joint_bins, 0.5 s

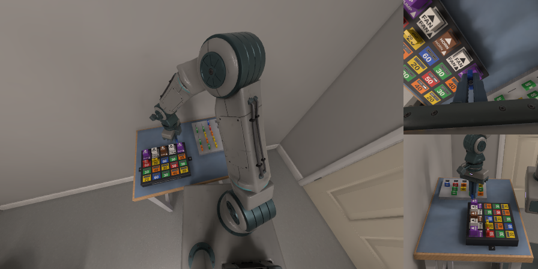R joints -21 26 22 118 -15 39 -20, 402 273 110, 0 0 -100, 95 -31 0, 8. Torso joints 508. Camera -3 147 710, 59 -3 -81, -5 -100 0

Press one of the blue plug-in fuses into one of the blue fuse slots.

100 142 144 135 98 114 101 0 128
